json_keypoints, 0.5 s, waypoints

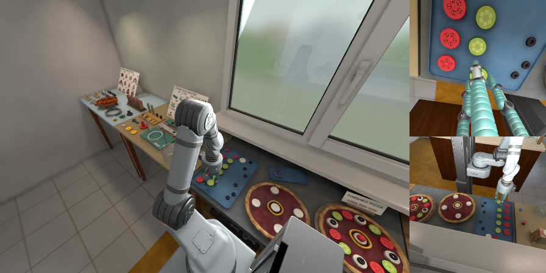R 283 -282 55, 1 0 -100, -50 -86 0, 42. Base. Camera -4 104 761, 51 -59 -63, -76 -65 0
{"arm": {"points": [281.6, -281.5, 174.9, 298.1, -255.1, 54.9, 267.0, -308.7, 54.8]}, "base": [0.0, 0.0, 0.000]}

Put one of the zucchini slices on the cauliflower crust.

{"arm": {"points": [95.4, -326.4, 190.6, 103.0, -297.5, 70.7, 88.3, -354.9, 70.5]}}
